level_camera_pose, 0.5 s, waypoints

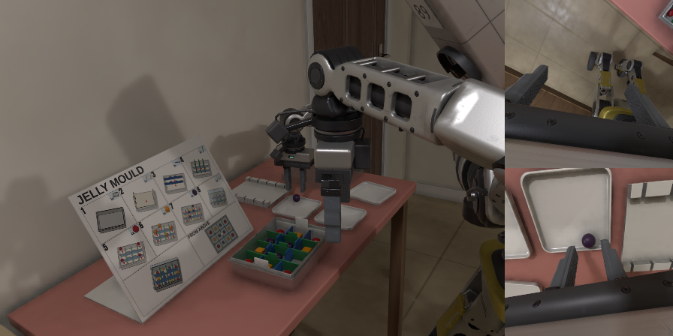R 81 594 1265, 0 100 0, -89 0 45, 34. L 99 331 605, 0 100 0, 29 0 96, 110. Base. Camera 647, -3 38 92, 100 8 0
R520648566500600500411500545034 L525583401500600500529500596110 B500500500

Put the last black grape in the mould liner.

R520655566
